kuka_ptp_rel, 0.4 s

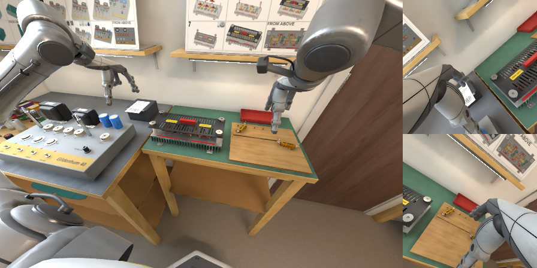R joints 98 51 -57 111 -103 99 -102, 528 -52 195, 0 0 -100, 100 0 0, 104, tips 9 -10 133, 26 112 135, 7 113 135, -10 44 71. L joints 14 87 25 128 86 -93 40, 485 469 201, 0 0 -100, -100 0 0, 104, tips 9 10 133, 26 -112 135, 6 -113 135, -10 -44 71. Torso joints 563. Base. Head 20 41. Camera 134 31 421, 71 26 -65, 34 -94 0

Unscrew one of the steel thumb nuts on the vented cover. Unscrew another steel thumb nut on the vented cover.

R: PTP_REL {A1 0.04, A2 -0.10, A3 -0.05, A4 -0.09, A5 -0.03, A6 0.02, A7 -0.01}
L: PTP_REL {A1 -0.05, A2 -0.06, A3 0.00, A4 -0.09, A5 -0.04, A6 0.02, A7 -0.10}
SET_base({forward 3.4, left -56.0, turn_left 12.57})
